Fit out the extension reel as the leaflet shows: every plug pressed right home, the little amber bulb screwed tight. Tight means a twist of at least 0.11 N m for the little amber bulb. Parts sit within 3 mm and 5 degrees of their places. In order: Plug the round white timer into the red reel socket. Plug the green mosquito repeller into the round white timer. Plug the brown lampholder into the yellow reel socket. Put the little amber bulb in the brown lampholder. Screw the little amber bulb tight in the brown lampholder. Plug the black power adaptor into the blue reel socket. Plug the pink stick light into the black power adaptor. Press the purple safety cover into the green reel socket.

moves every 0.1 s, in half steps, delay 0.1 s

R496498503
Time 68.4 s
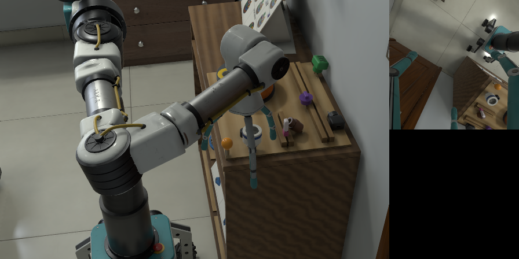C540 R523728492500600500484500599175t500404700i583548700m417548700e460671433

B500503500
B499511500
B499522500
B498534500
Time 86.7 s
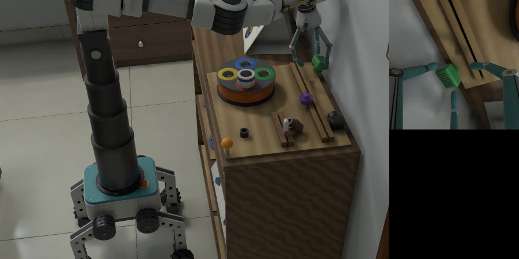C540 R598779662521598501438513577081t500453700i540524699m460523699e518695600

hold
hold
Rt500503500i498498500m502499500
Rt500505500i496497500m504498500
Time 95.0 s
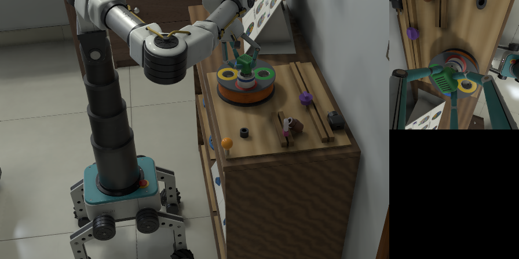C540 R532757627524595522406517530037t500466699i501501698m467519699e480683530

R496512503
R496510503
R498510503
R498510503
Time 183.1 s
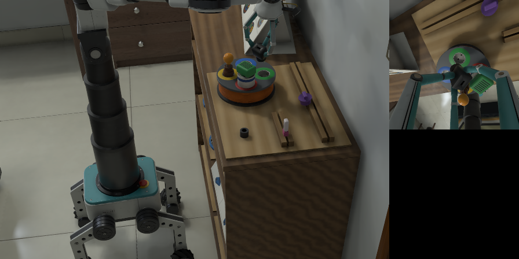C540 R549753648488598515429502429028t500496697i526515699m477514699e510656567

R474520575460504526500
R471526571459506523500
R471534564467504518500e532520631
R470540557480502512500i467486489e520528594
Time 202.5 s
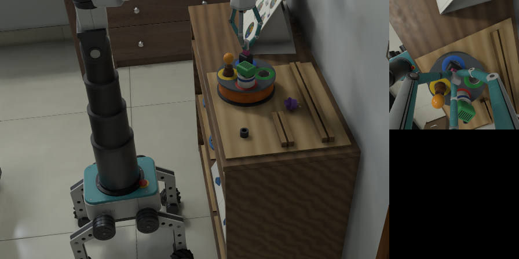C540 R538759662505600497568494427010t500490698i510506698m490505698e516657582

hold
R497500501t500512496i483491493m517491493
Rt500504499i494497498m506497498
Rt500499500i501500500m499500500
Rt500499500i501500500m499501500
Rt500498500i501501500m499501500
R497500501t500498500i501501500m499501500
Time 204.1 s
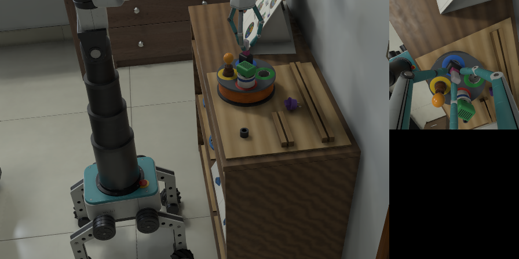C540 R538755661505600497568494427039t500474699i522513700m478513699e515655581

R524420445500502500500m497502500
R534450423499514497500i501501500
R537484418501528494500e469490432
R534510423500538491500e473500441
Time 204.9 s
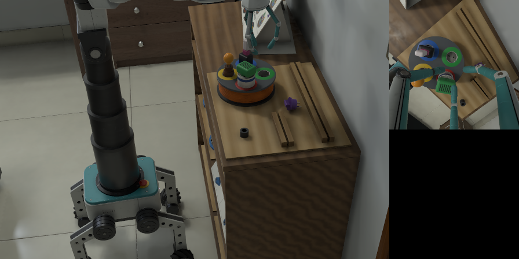C540 R549751638512599496539492408046t500471699i525515700m475515699e507653562

R526544441505546487500
R525548443507546488500
R523552447507546488500
R522556448507546488500e484526468
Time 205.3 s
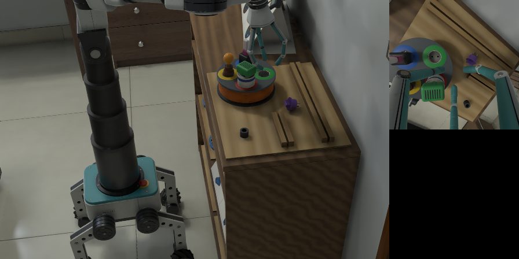C540 R555760626519598496508495400046t500471699i525515700m475515699e504657556

R522558453508546486500e487526474
R522562457510546487500e489530478
R520566461510546487500e492534482
R519568467510544487500e495532488
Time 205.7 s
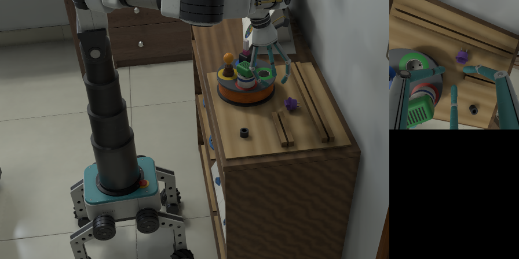C540 R559770619524597496483500401046t500471699i525515700m475515699e502662552

R515564477510540487500
R510544487507528492500
R505520496
R500504500501504498500
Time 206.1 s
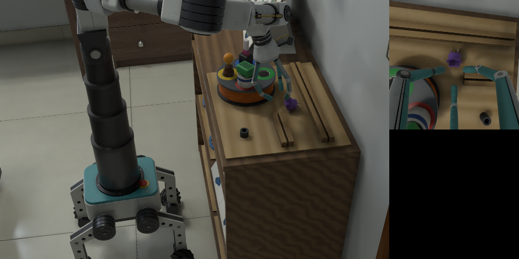C540 R562779616528596495465505406046t500471699i525515700m475515699e502666552

hold
hold
hold
R504512497512504500500
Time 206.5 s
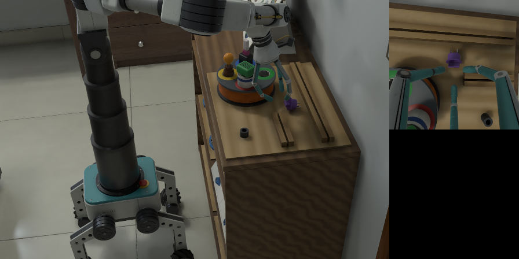C540 R562779616528596495465506406046t500471699i525515700m475515699e502666552

R509526496521508500500
R510534494521510500500
R511532497
R508530502
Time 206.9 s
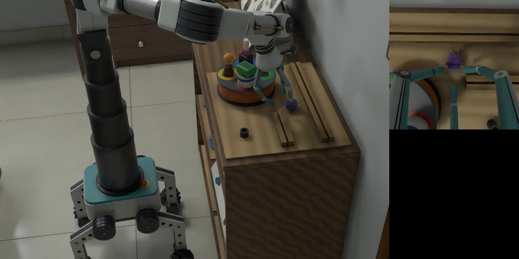C540 R564784615528596504461515409046t500471699i525515700m475515699e500670549

R507526504
R503518504
hold
hold
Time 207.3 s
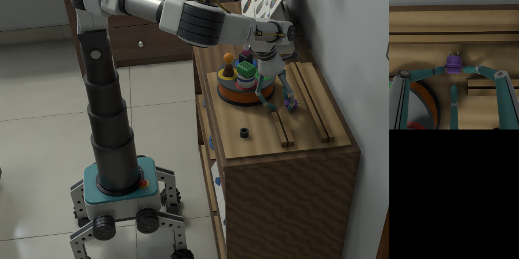C540 R565788616528596504461515409046t500471699i525515700m475515699e501672550

Rt500502500i497498500m502499500
Rt500508500i492496500m507496500
Rt500512500i490494500m510494500
Rt500503499i495497499m505497499
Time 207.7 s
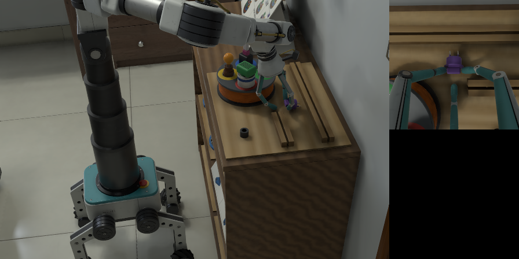C540 R565788616528596504461515409033t500477700i520512700m481511699e501673550

Rt500501499i497497498m502499499
Ri497496498
Rt500506500i496495499m503498500
Rt500506499
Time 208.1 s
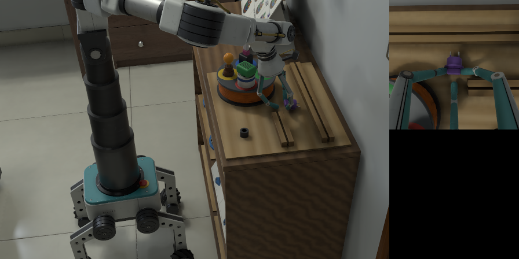C540 R565788616528596504461515409030t500477699i518512699m483510698e501673550

hold
hold
R509492500499498511500
R520488502497496521500
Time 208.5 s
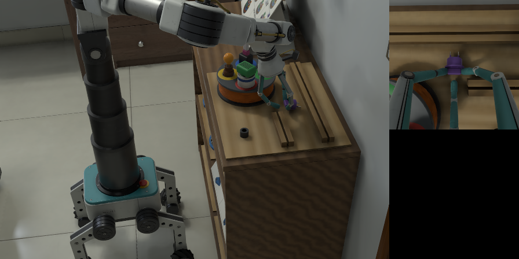C540 R565788615527596504461514409028t500478699i519512700m486508698e502673550

R529484505495496529500
R531484506495496534500
R530482508494496531500
R528482507496496528500
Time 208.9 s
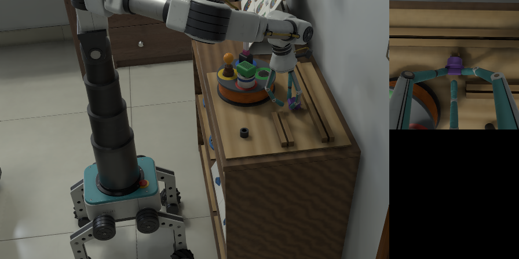C540 R569786616508600501461504408028t500479699i518513700m486508698e507674558

R522482506497496517500
R516480504500498509500
R512478502
R514478503
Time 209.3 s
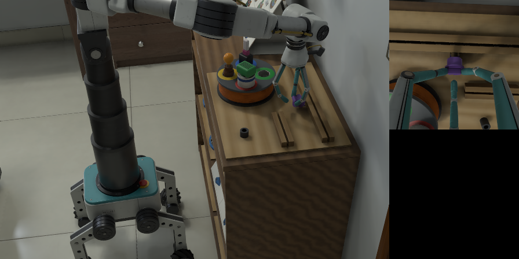C540 R573783616500600500463500407028t500479699i518513700m486508698e510675563

R516480504
R516482504t500503500i496493498
R517484503
R517486503
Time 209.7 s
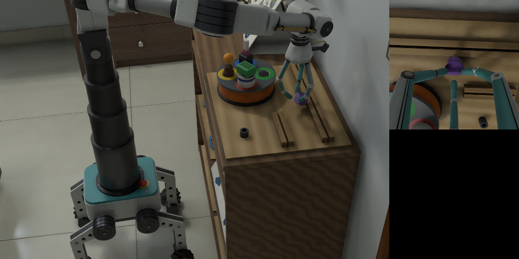C540 R576781617500600501463500407028t500478700i518512700m486508698e511674565

R512490502
hold
hold
hold
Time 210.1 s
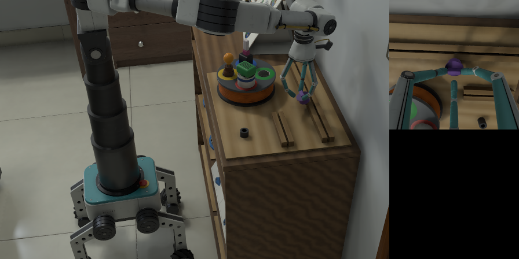C540 R578780617500600501463500407028t500477700i518512699m486508698e511674566

R492478502498498499500t500506498i496493498m501500499
R484458505496494503500t500508497i493491497m504498498
R470438517495484509500i492490497m505497498
R455430534491472516500t500508498i491489497
R447434553489464519500
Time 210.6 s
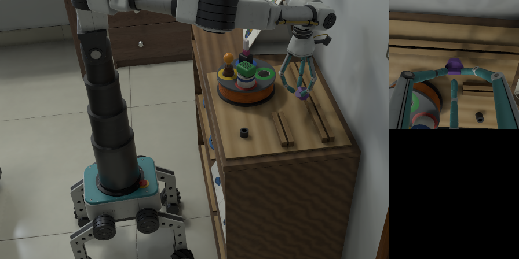C540 R574773618497600499468498405024t500479699i518512699m490506697e511670566

R441442568487460523500i491489496e523468557
R437452575489460524500t500509498i491488496m501499500e525476562
R437458579491460525500e525482569
R435466583492460526500i491488496m502499500
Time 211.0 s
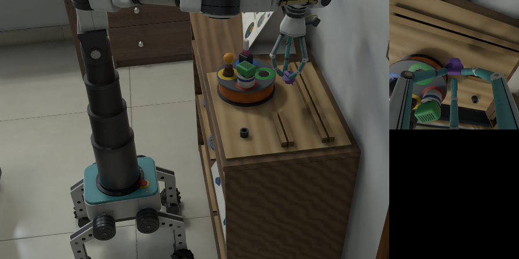C540 R564763628486598490492489401023t500478699i518512699m491505696e515665576

R436476581493462528500t500510497m502499499
R445496570494464527500i490487495
R458516554496470523500
R472522533498480515500i489487495
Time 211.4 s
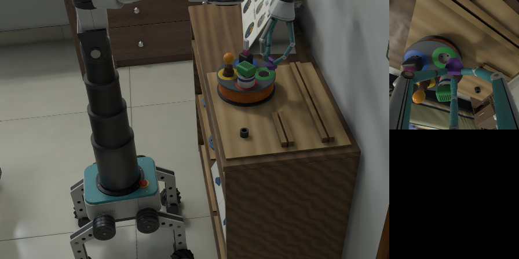C540 R553760641474595481517485402021t500479699i518512699m493504696e519666589

Rt500511497i489486495m501500499
hold
Rm501499500
Ri488485495m501499500
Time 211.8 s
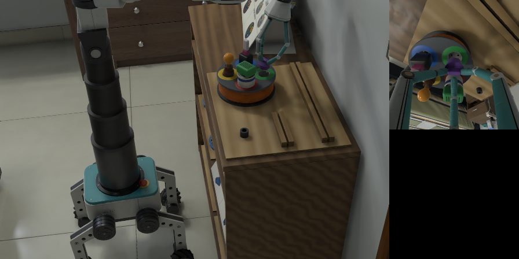C540 R551763644471593479523486404020t500479699i518512699m494503695e519668591

Rt500512497
Rm501499500
Ri487484494m502499499
R497500505494496503500
R500502509490494506500t500513496
R500506512484490507500i486483494
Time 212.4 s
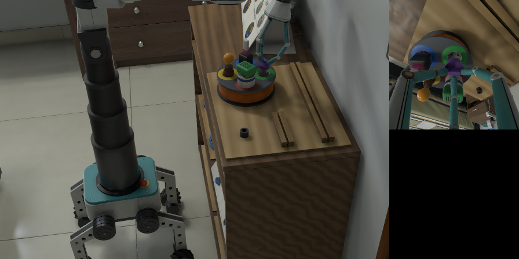C540 R551763643470593478525485404018t500479699i518512699m497502694e520669594

R501506510485490506500
R498506508488492505500i486482493m501499499
R497508505492496502500
R496510503
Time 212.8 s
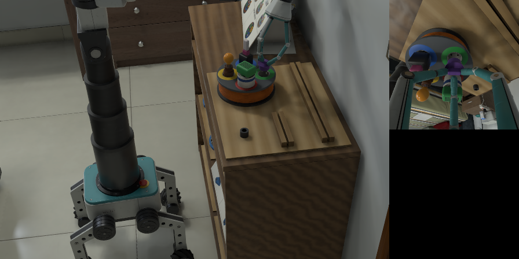C540 R551764644468589469530479407018t500479699i518512699m497501694e521670601

R497510501m501500500
R497510501
R497510501
R498510503
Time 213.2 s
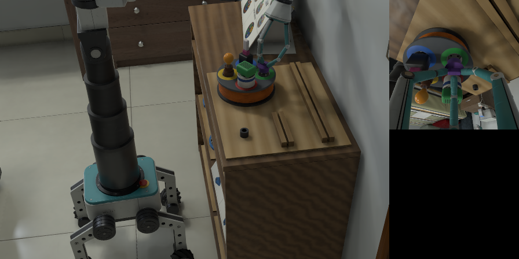C540 R551766644468589468531477407018t500479699i518512699m497501693e521672602

R498510503
R497510501
R497512501
R497512501
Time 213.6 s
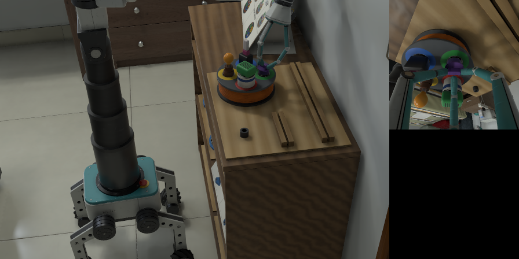C540 R551768644468589468531477407017t500479699i517512699m497501693e521673603

R497498501
Ri488481493
hold
hold
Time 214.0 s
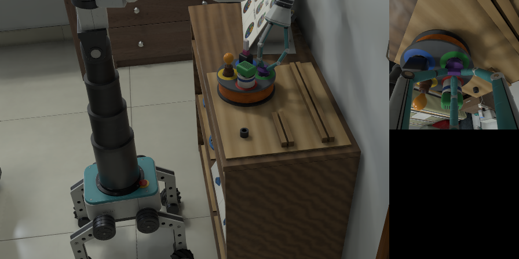C540 R551769644468589468531477407017t500479699i517512699m497501694e521673603

hold
hold
hold
R497498501500502500500
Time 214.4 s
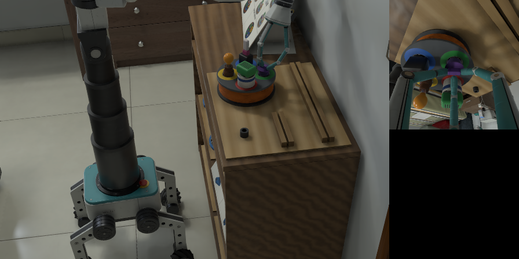C540 R551769644468589468530477407017t500479699i518512699m498501693e521673603

R497500501503506499500
R497502501504508497500
R497504498
R496506500
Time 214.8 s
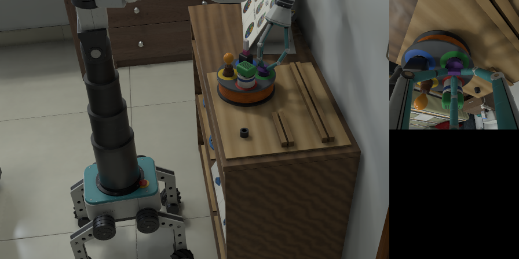C540 R551769644467590470527479406017t500479699i518512699m498501693e521673601

R496508503
Ri488480494m501501500
hold
hold
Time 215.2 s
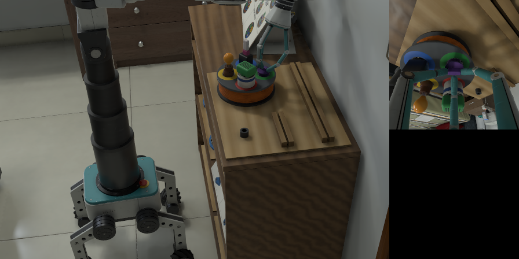C540 R551771644467590470527479406018t500479699i518511699m498502694e521674601

Ri487481493m500499500
R497502501
R497506501
R497510501
R499510502
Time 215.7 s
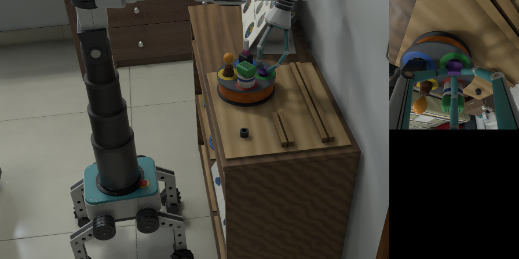C540 R551772644467590470527479406018t500479699i518511699m498502694e521675601

R498510503
R498510503
R497510501m500501500
R497514501
